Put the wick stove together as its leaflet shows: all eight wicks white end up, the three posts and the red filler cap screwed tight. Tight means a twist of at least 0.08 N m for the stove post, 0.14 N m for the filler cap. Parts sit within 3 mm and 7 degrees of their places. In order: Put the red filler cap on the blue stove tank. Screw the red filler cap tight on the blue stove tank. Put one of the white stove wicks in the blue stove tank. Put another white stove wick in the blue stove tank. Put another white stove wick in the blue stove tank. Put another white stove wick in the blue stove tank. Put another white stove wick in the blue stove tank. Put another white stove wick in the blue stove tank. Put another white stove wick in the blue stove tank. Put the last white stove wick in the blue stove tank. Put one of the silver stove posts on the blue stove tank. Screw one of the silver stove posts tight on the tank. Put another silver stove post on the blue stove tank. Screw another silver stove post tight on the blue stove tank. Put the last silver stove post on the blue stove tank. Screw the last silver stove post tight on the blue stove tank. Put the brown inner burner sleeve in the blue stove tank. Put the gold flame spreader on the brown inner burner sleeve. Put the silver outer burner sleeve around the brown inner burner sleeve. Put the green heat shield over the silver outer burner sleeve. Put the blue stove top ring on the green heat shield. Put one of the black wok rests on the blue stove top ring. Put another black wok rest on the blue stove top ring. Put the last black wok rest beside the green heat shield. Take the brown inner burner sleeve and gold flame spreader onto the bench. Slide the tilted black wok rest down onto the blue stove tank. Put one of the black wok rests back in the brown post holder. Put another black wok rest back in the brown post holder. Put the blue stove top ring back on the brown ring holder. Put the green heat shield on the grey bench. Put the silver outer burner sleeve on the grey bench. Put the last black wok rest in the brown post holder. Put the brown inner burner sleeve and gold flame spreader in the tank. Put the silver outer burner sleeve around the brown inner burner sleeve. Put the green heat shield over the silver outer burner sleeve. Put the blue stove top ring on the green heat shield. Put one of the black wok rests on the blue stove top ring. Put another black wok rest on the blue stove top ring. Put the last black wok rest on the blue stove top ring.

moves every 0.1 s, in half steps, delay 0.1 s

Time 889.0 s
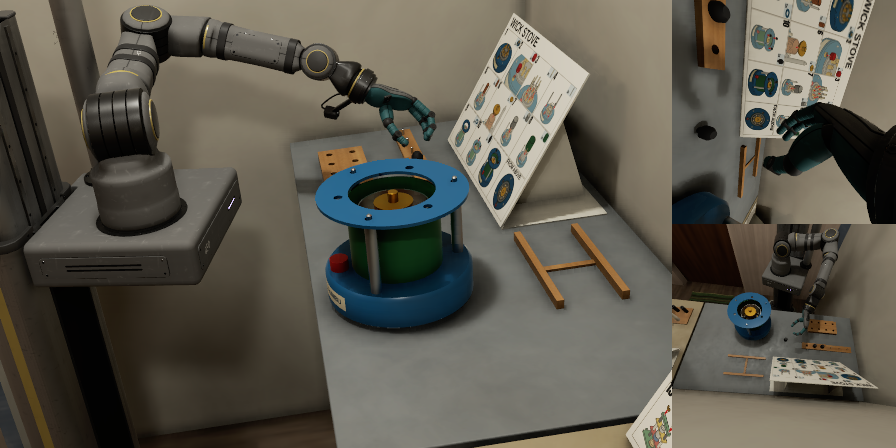C526 R522638611535566434589498545034t513516604i520563605m506563605e408586634

R528550476528508507500e567454476
R533552473538512505500e580444463
R539544470545518501500e589430445
R542526467550524496500e593418426
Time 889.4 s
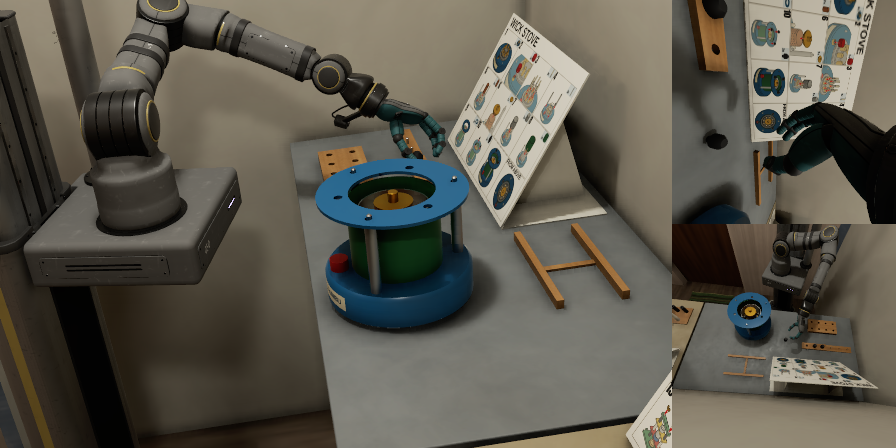C526 R527646608530576443591495541034t513516604i520563605m506563605e418579630

R542506465551532492500e589414406
R530496467549540492500e577418397
R518488476546546497500e562428393
R503480483544548503500e545436393
